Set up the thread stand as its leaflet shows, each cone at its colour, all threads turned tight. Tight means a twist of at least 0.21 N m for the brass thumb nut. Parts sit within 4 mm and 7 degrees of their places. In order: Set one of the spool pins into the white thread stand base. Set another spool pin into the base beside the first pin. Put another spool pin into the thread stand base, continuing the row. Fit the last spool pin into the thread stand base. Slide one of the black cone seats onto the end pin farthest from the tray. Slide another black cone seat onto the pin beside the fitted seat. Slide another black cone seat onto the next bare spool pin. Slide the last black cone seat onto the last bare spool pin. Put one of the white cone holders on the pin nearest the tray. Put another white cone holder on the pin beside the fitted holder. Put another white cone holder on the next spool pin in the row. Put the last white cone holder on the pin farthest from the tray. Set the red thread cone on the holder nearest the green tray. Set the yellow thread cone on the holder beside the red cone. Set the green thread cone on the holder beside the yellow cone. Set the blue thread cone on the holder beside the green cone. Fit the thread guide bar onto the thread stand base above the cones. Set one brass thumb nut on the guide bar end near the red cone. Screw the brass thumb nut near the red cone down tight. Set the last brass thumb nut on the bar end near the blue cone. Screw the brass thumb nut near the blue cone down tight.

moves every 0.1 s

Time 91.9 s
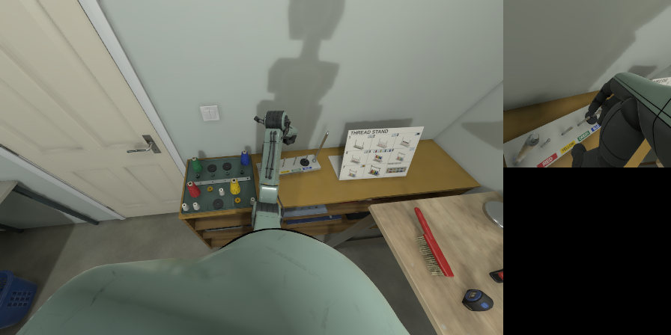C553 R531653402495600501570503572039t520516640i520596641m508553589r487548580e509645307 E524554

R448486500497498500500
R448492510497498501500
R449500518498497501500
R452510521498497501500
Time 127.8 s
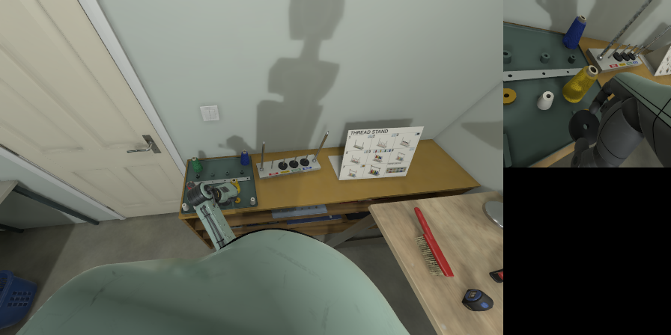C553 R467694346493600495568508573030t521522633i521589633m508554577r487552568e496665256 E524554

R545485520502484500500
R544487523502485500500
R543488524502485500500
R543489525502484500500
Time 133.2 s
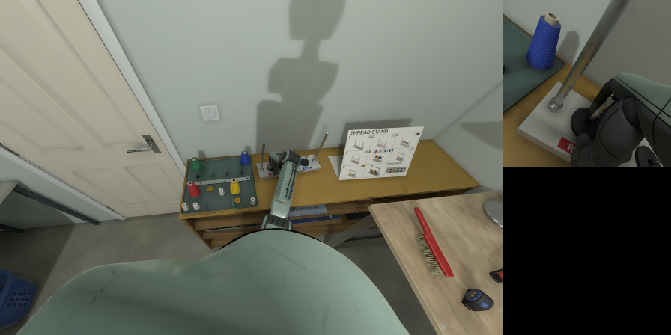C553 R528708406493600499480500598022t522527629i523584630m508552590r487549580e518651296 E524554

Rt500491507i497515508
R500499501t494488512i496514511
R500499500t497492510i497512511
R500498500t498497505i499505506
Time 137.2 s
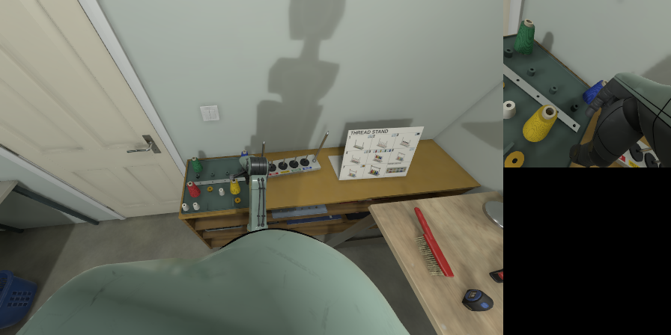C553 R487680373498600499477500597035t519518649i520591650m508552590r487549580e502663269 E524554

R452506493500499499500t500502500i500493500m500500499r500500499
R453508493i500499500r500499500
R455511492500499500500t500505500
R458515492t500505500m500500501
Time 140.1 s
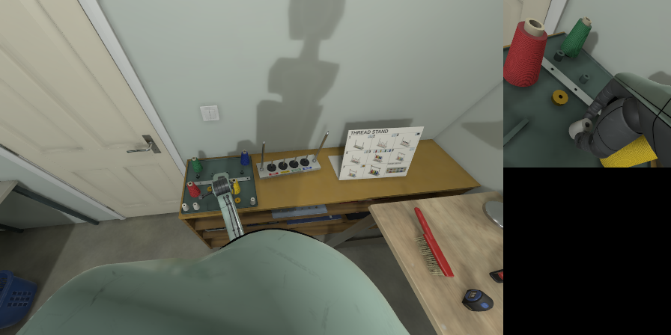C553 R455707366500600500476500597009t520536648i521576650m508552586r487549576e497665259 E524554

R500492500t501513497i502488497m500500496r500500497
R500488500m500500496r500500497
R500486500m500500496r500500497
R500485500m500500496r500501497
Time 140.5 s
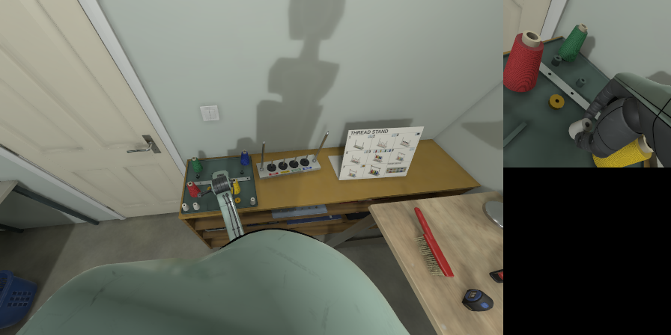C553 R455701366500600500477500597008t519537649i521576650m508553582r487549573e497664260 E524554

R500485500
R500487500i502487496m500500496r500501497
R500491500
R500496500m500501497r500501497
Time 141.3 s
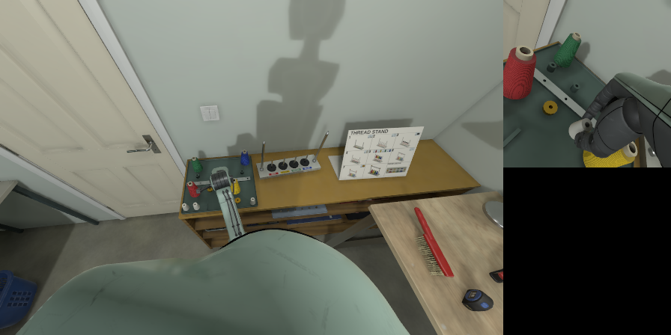C553 R456694368500600500476500597009t519536649i521576650m508554576r487551568e496664262 E524554

R510477522
R515473526
R523470527
R531470524500501500500
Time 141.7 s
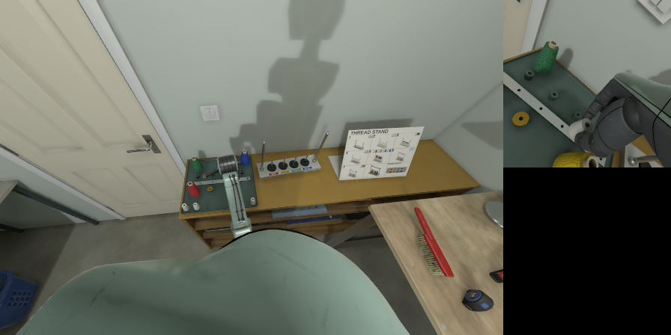C553 R464682379500600500477500597009t519536649i521576650m508554576r487551568e495661274 E524554

R540475516t502513497r500501499
R547481507
R550486501
R550489499501501499500
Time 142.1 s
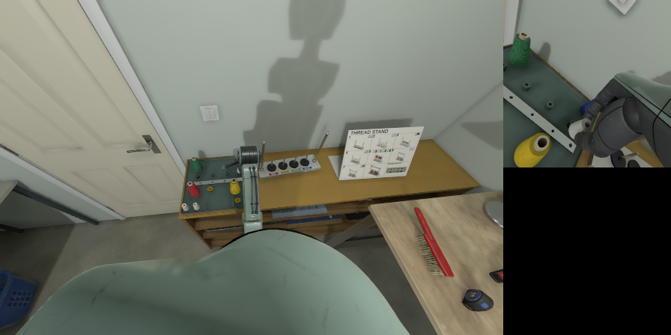C553 R485674382500600500477500597009t520536649i521576650m508554576r487552567e500660279 E524554

R551492497
R551492497
R551493499499501500500
R551493502
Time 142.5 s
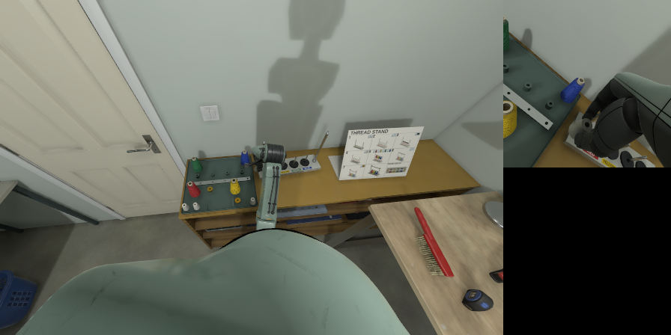C553 R508670381500600500479499598009t520536649i521576650m508554576r487552567e507659280 E524554

R550494508500501499500
R546495516
R536496526
R524498536500501499500
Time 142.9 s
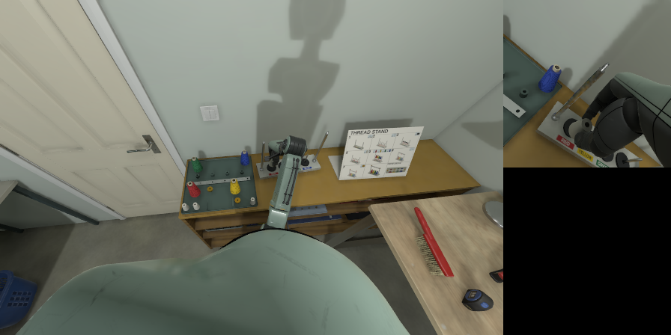C553 R526668390500600501479499598009t520536649i521576650m508554576r487552567e515655289 E524554

R512502540
R503507539
R498513531
R497516522
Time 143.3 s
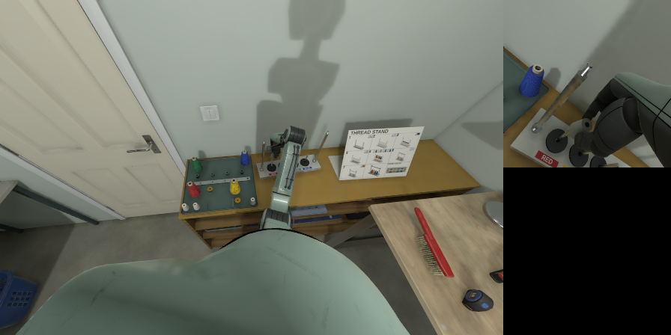C553 R528673405501600500480501598009t520536649i521576650m508554576r487552567e518649300 E524554

R497516511
R498514503
R498509499
hold
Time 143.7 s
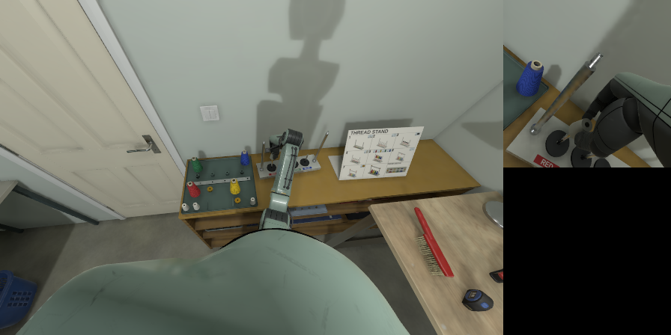C553 R528677407501600500480500598009t520536649i521576650m508554576r487552567e517649300 E524554

R499500500500500500500t503513496
hold
hold
R499503500
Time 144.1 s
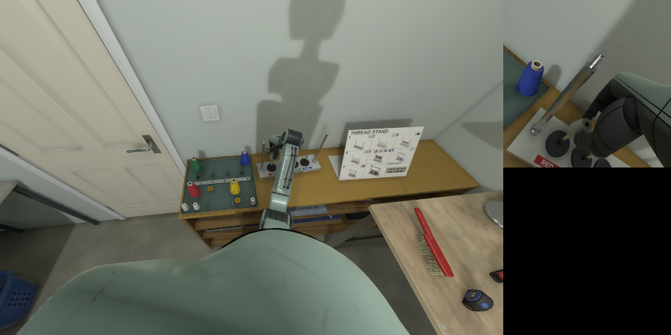C553 R527678407501600500480500598009t521536649i521576650m508554576r487552567e517649300 E524554

R499507500499500499500
R500509500
R500509501
R500512500
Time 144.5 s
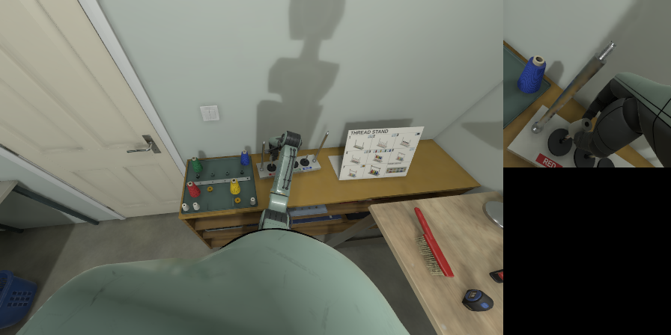C553 R527682407502600499480501598009t521536649i521576650m508554576r487552567e516649300 E524554

R501515499
R501520499
R501525499
R501526499
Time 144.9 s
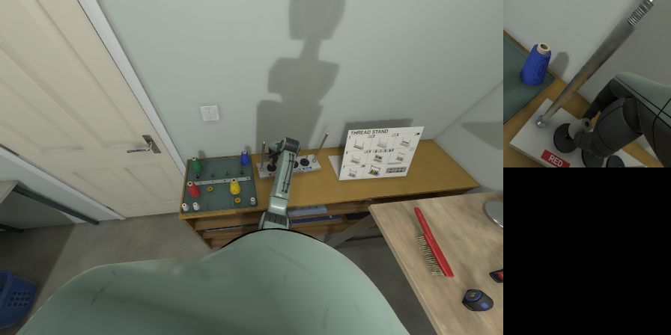C553 R528692407502600499480501598009t521536649i521576650m508554576r487552567e516650298 E524554

R501523499
R501518499
R501513499
R500508499
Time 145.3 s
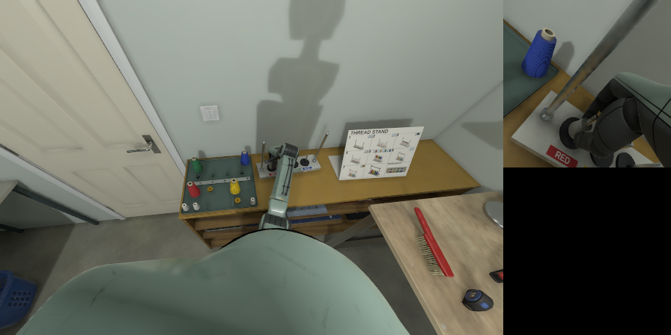C553 R528699407502600499480501598009t521536649i521576650m508554576r487552567e516651296 E524554

R500505499t500513497
hold
hold
hold
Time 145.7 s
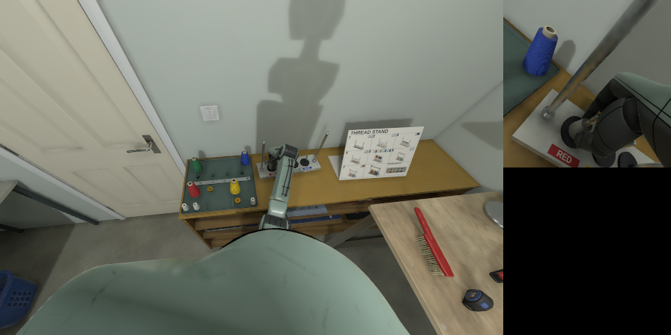C553 R528700407502600499480501598009t520536649i521576650m508554576r487552567e516652296 E524554

R500499500t501507498i501494498
Rt501500500i500499500
R500498500t500499500i500501500
R500497500t500499500
R500497500t500499500i500501500
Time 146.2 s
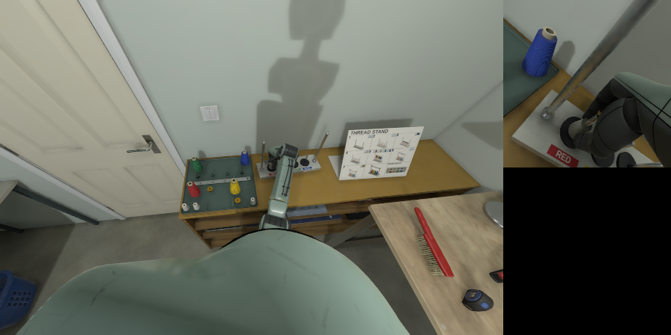C553 R528699407502600499480501598012t520534649i521578650m508554576r487552567e516652296 E524554

R500495500t500499500
R500488500t500495500i499505500m500500501r500500501
R500480500t500492500i499508500m500499506r500498506
R500470500t500490500i499511500m500498509
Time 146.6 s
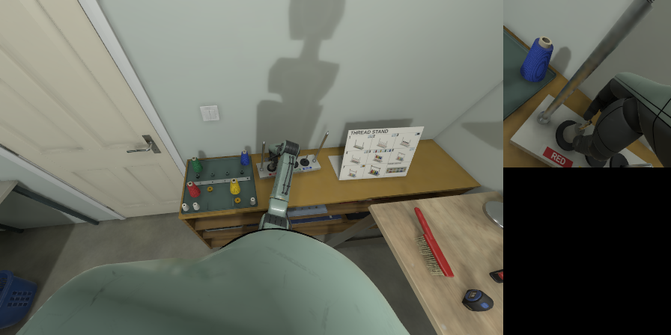C553 R528692406502600499480501598020t520529649i520584650m508553580r487550570e516651297 E524554

R500464498t499492500m500498509r500499506
R501467489m500500507r500499506
R502474477r500499506
R499485463499499501500m500501503r500499505
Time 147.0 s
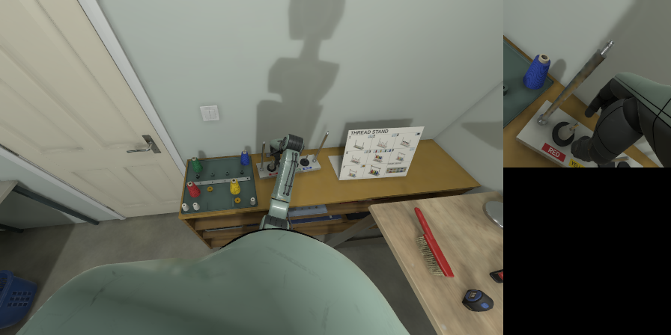C553 R528679399502600500480500598029t520523649i520590650m508552588r487549578e516652295 E524554

R494495453
R485502450499499501500
R476506452
R471510456499498500500
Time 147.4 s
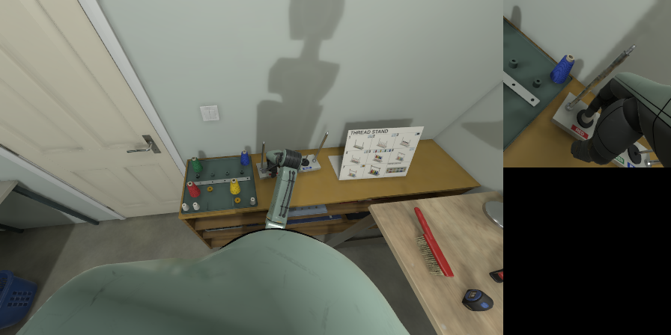C553 R521679378501600500478500598029t519522649i520590650m508552589r487549579e512660279 E524554

R468512458
R467514459500499501500
R467516460
R469518464499499501500
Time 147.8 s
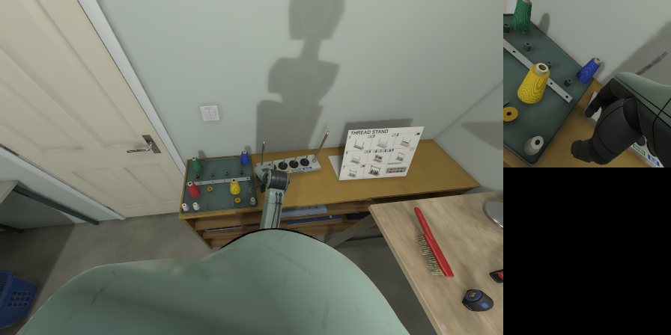C553 R506686361501600501477500597029t519522649i520590650m508552589r487549579e504665258 E524554

R473520471
R481522479
R488523487
R494520493
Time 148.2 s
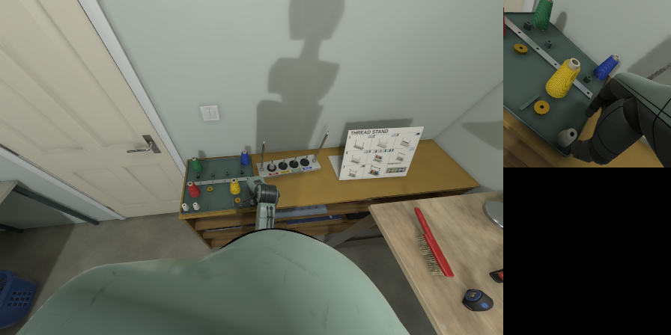C553 R499695352500600500476500597029t519522649i520590650m508552589r487549579e502665244 E524554

R498515498
R500508500
hold
hold
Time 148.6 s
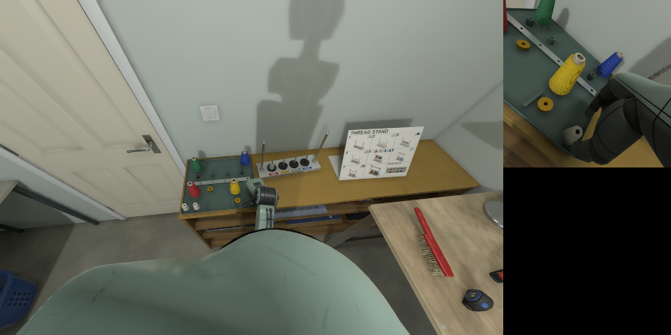C553 R499698352500600500476500597029t519522649i520590650m508552589r487549579e502665242 E524554

R491497497500501500500
R480494494500503500500
R468491491500505500500
R460489489500506500500
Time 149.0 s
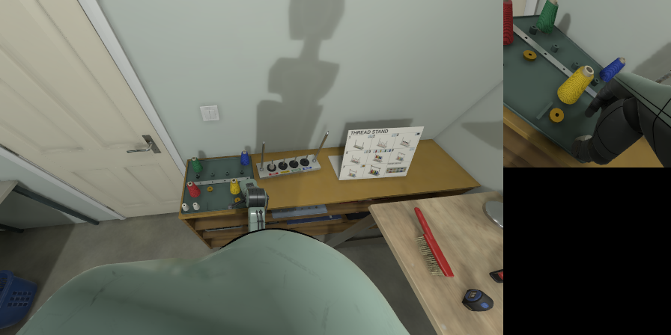C553 R488695349500600500482500598029t519522649i520590650m508552589r487549579e502665240 E524554

R458490490500507500500
R459491493500508501500
R458492495500509501500
R457493496500510501500
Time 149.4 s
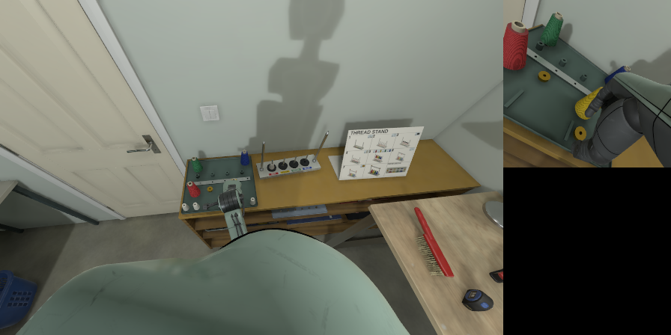C553 R469691346500600500495500600029t519522649i520590650m508552589r487549579e504665240 E524554

R456494497500510501500
R453494498500510501500
R450495498499511500500
R448497499499511500500
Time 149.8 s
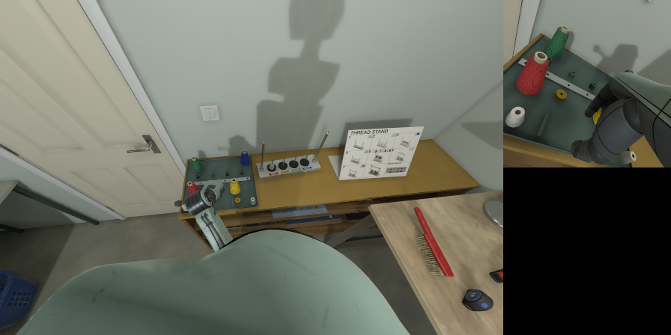C553 R448689345500600500512500599029t519522649i520590650m508552589r487549579e499665251 E524554

R448499499500511501500
R451502499500510501500
R458506499500508501500
R469512499500505500500
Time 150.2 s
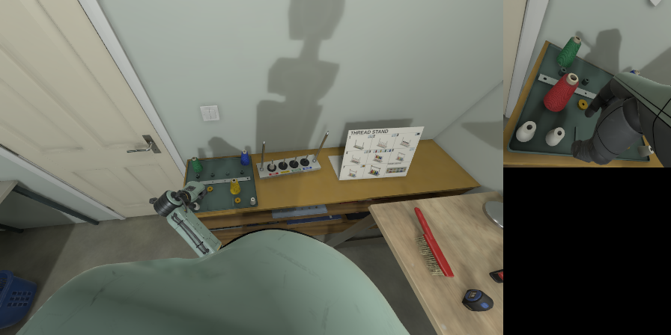C553 R427691344500600501526499596029t519522649i520590650m508552589r487549579e486663260 E524554

R479517500499502500500
R490517500
R497514500500500501500
R500508500
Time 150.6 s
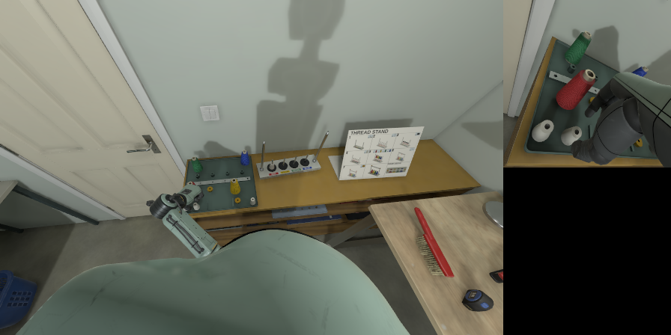C553 R423698344500600500528500596029t519522649i520590650m508552589r487549579e483663261 E524554

hold
hold
R501508500t500503500i499498500
R501515500t500506500i500494500
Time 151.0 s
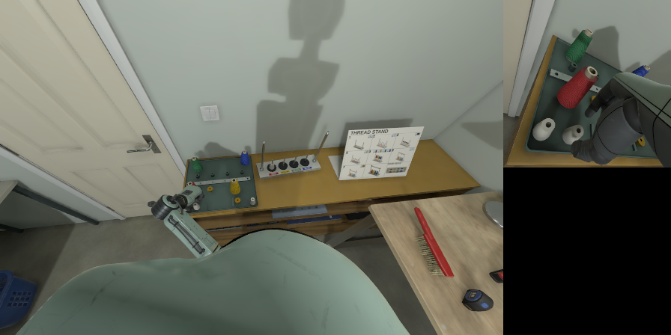C553 R423700344500600500528500596028t520523649i520589650m508552589r487549579e484663261 E524554

R501516500
R500515500t500506500i501494500
R500511499t500505500i501494500
R500507499t500505500i500494500
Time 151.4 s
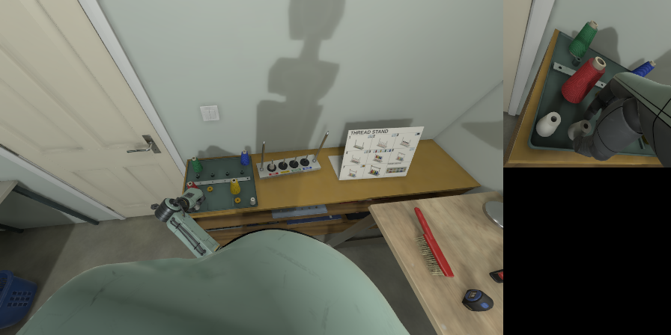C553 R423706344500600500528500596017t520531649i521582650m508552589r487549579e485663260 E524554

R500503500t500505500i500494500
Rt500505500i500494500
Rt500505500i501494500
Rt500502500
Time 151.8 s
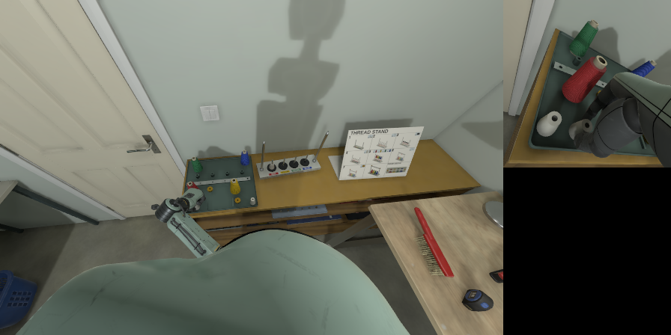C553 R423706344500600500527500596010t520535649i521576651m508552589r487549579e485663260 E524554

Rt500505498i501494498
Rt500510497i501490497m500500497r500500497
Rt501514496i502487496m500500496
Rr500500496
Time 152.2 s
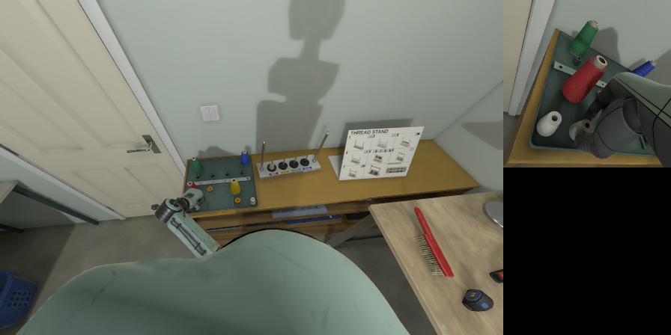C553 R423707344500600500527500596009t519535649i521575650m508552586r487549577e485663260 E524554

R500497500t502514496m500500496r500500497
R500493500m500500496r500500497
R500488500m500500496r500500497
R500485500t502513497i501487496m500500496r500501497
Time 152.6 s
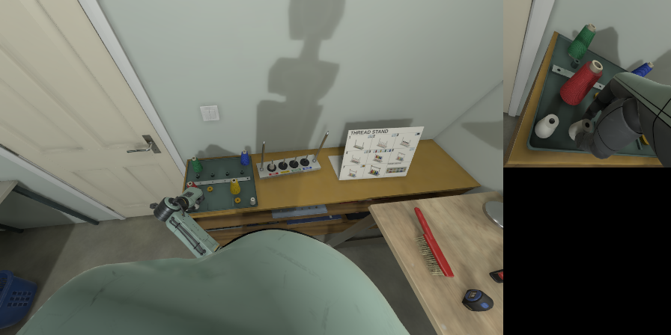C553 R423703344500600500527500596009t519536648i521575650m508553582r487549573e485663260 E524554

R501485500
R500486500m500500496r500501497
R500488500
R500490500m500501497r500501497
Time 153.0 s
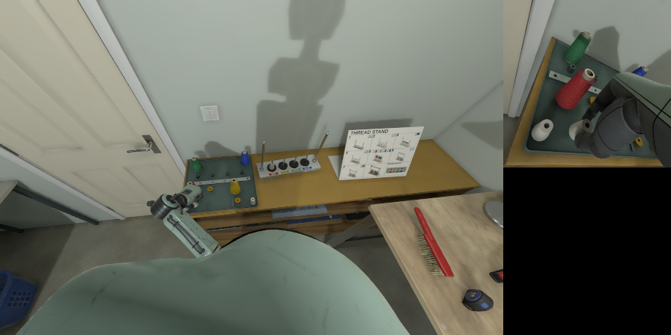C553 R424697344500600500527500596009t519536649i521575650m508553578r487550570e484663261 E524554

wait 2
Rm500501499r500501499
hold
R501499501
R509496502
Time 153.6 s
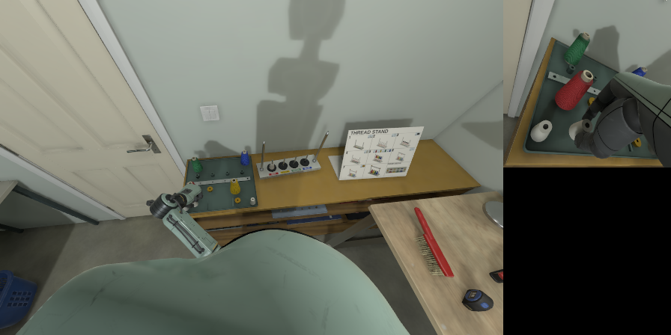C553 R424696344500600500527500596010t519536649i521575650m508554576r487552568e484663261 E524554

R520492504500499500500
R531488507500498500500
R539486508500497500500
R544484509500496500500
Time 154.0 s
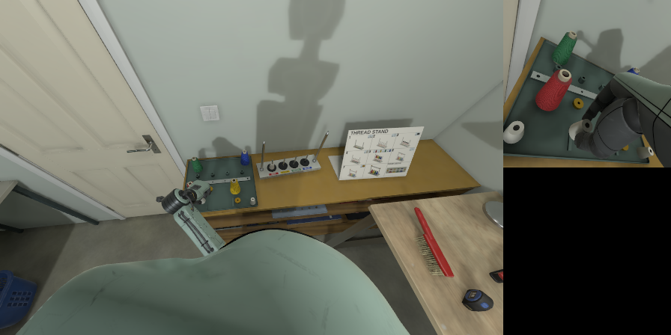C553 R436691347500600500525500597010t519536649i521575650m508554576r487552568e490664259 E524554

R547483510500495500500
R548482511500495500500
R548482512501495499500
R548483512501495499500
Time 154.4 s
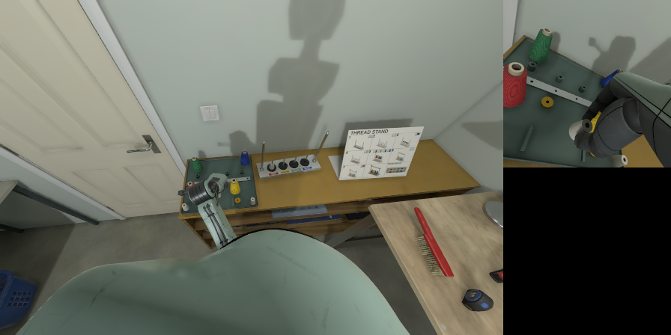C553 R458683352499600500517500599010t519536649i521575650m508554576r487552568e497665255 E524554

R548484513500495499500t503513496
R548486515500494499500
R547488518501494500500
R546490521501494500500
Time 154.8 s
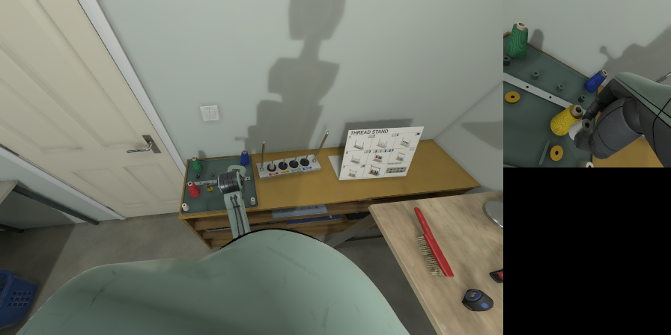C553 R479677359499600500508500600010t520536648i521575650m508554576r487552568e500665257 E524554

R546491523500494499500
R545492524500494499500
R545493526501495499500
R545494526501495499500
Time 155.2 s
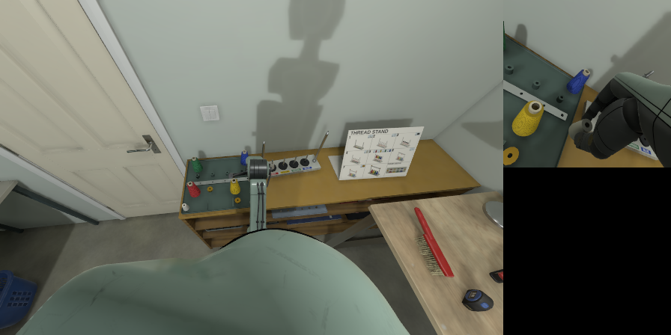C553 R499673370499600501498499600010t520536648i521575650m508554576r487552568e503663267 E524554

R544493527500494499500
R543493528500495499500
R542494530501495500500
R540495532501495500500
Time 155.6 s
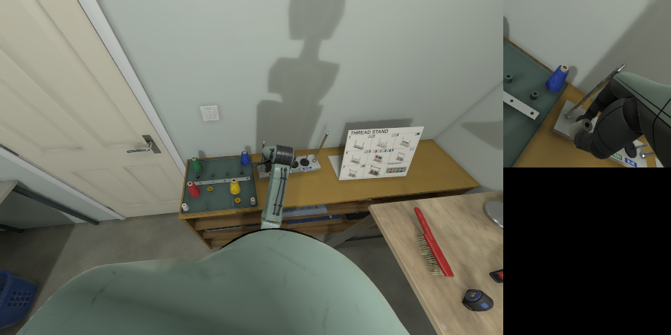C553 R519671382499600501489499599010t520536648i521575650m508554576r487552568e510659281 E524554

R539495534501496499500
R537496536501496499500
R535498537501496500500
R532502535501497500500
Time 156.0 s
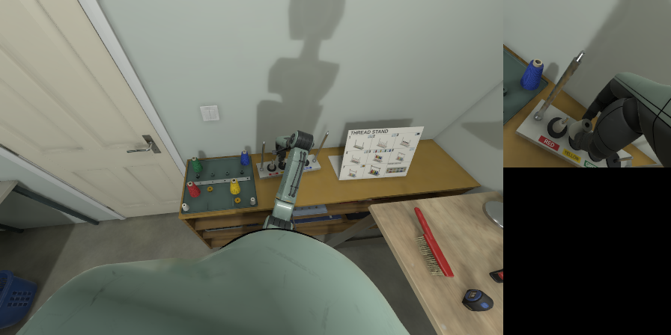C553 R535669398499600501482499598010t520536648i521575650m508554576r487552568e520650297 E524554

R528505531501498499500
R521511524501499499500
R514515517
R506516509
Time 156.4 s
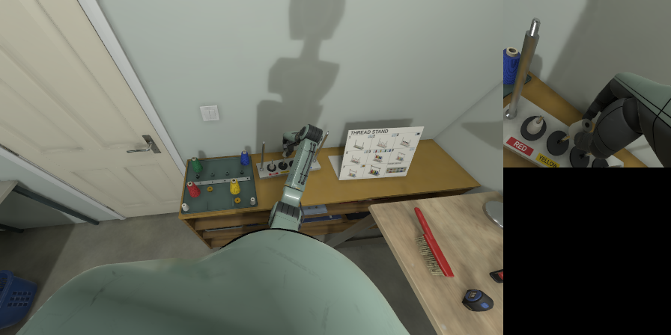C553 R546674409499600501480499598010t520536648i521575650m508554576r487552568e526644305 E524554

R501514502
R498508499
hold
R499500500
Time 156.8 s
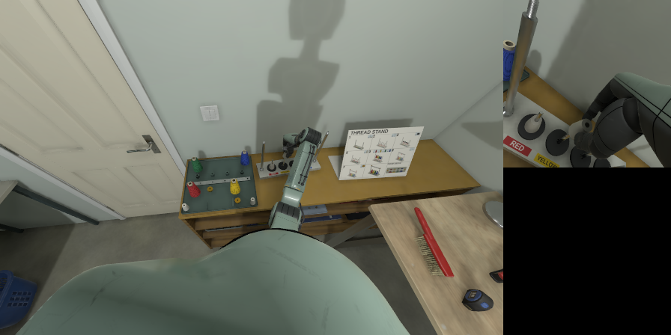C553 R546677410500600501480499598010t520536648i521575650m508554576r487552568e526644304 E524554

hold
R500501500
R499504500
R499507501
R499508501
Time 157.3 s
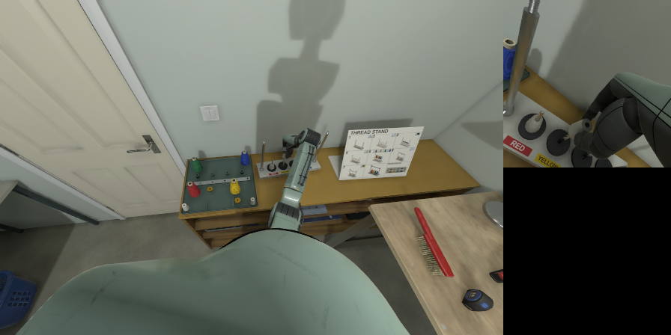C553 R546679410500600501480499598010t520536648i521575650m508554576r487552568e526644304 E524554

R500509501
R500512500
R500515499
R500520500
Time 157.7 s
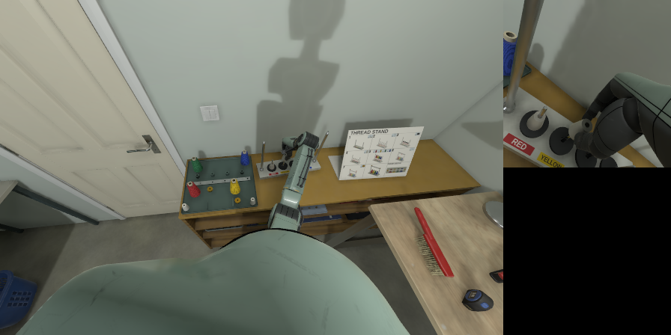C553 R546684410500600501480499598010t520536648i521575650m508554576r487552568e525645303 E524554

R500525500
R500526500
R500523500
R500518499
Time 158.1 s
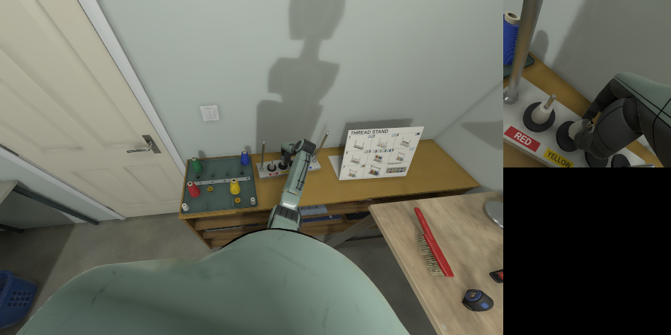C553 R546695410500600501480499598010t520536648i521575650m508554576r487552568e525646302 E524554

R500513499
R500508500t501513497
R500504500
hold
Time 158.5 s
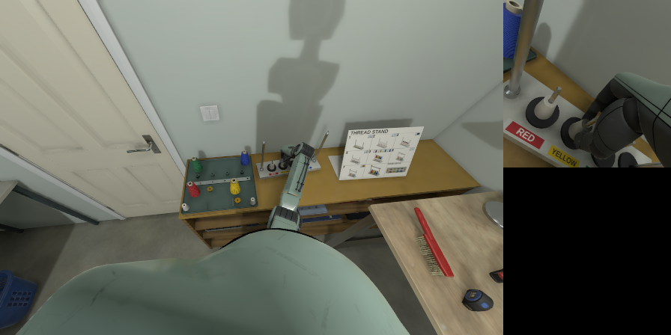C553 R546699410500600501480499598010t520536648i521575650m508554576r487552568e525647301 E524554

R500500500
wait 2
Rt501507498i501493498
R500499500t500500499i500499500
R500498500t500499500i500501500
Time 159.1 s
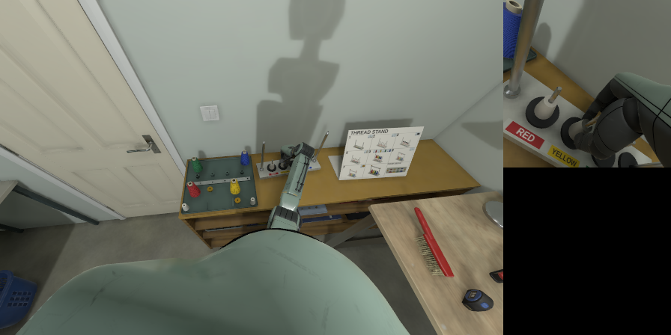C553 R546699410500600502480499598011t520534648i521576650m508554576r487552568e524647301 E524554

R500498500
R500497500t500499500i500501499
R500494500i500501500
R500488500t500495500i499505500m500500501r500500501
